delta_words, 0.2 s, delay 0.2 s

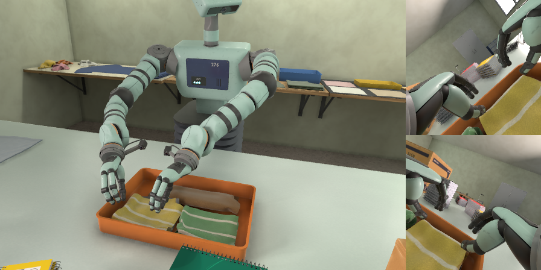R -192 389 548, 34 81 -48, -15 -46 -87, 26, tips 12 20 104, 18 59 105, 3 58 105. L -92 389 521, -28 88 -39, 28 46 84, 26, tips 12 -20 104, 18 -59 105, 3 -58 105. Base. Camera 470, 1 37 93, 100 -3 0

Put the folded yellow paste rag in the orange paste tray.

R up 17 away 9 tipaway 0 open 10t500495500i500504500m500505500 L right 6 up 16 away 8 tipaway 1 open 10t500505500i500496500m500495500
